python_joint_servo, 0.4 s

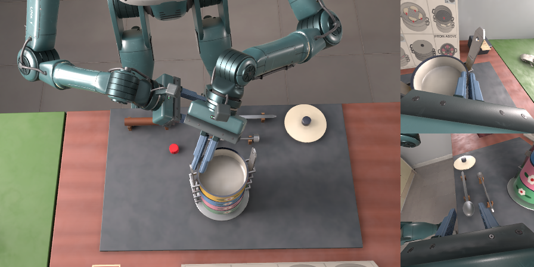R joints 31 25 -45 114 -116 68 -25, 401 35 67, 11 77 -63, 99 -14 -1, 52. L joints 53 23 -49 106 -145 68 27, 574 12 182, 69 -46 -55, -55 -83 1, 7. Torso joints 402. Base. Camera 841 1 1004, -38 3 -93, 15 99 -3
right.servo_j([0.538, 0.435, -0.777, 1.981, -2.016, 1.191, -0.443])
right.gripper.move(0.052)
left.servo_j([0.926, 0.409, -0.863, 1.847, -2.538, 1.183, 0.480])
left.gripper.move(0.007)
torso.move(0.402)
base.move(0.000, 0.000, 0.000)

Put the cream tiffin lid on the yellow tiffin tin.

left.servo_j([0.924, 0.408, -0.864, 1.845, -2.539, 1.181, 0.479])
left.gripper.move(0.028)
